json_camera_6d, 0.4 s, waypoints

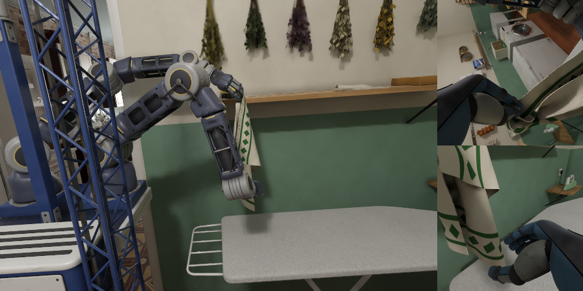R 101 173 876, -26 45 86, 92 -15 35, 40, tips 13 13 105, 18 65 106, 3 66 106, -11 66 102. L 72 -183 864, 76 49 43, -39 -19 90, 0, tips 10 -39 103, 18 -40 105, 2 -44 107, -9 -38 100. Camera 1470, -7 -97 -24
{"right": {"position": [0.101, 0.173, 0.876], "rotation": [-0.288, -0.882, 0.373, 0.923, -0.152, 0.354], "gripper": 0.040, "thumb": [0.013, 0.013, 0.105], "index": [0.018, 0.065, 0.106], "middle": [0.003, 0.066, 0.106], "ring": [-0.011, 0.066, 0.102]}, "left": {"position": [0.072, -0.183, 0.864], "rotation": [-0.522, 0.852, -0.044, -0.388, -0.192, 0.902], "gripper": 0.000, "thumb": [0.010, -0.039, 0.103], "index": [0.018, -0.040, 0.105], "middle": [0.002, -0.044, 0.107], "ring": [-0.009, -0.038, 0.100]}}

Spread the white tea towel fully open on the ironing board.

{"right": {"position": [0.089, 0.171, 0.895], "rotation": [-0.275, -0.884, 0.379, 0.931, -0.147, 0.334], "gripper": 0.025, "thumb": [0.013, 0.023, 0.104], "index": [0.018, 0.060, 0.105], "middle": [0.003, 0.063, 0.105], "ring": [-0.011, 0.064, 0.102]}, "left": {"position": [0.072, -0.183, 0.864], "rotation": [-0.522, 0.852, -0.044, -0.388, -0.191, 0.902], "gripper": 0.000, "thumb": [0.018, -0.072, 0.080], "index": [0.015, -0.017, 0.091], "middle": [0.005, -0.027, 0.098], "ring": [-0.010, -0.038, 0.099]}}
